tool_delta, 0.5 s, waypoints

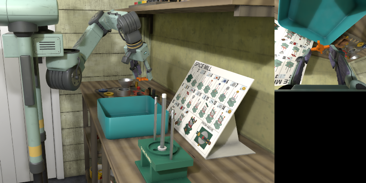R 29 229 1156, 24 87 44, -78 -10 62, 54. Base. Camera 448, 0 25 97, 100 -1 0

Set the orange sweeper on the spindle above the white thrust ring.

R587357383522496537489 B500500500
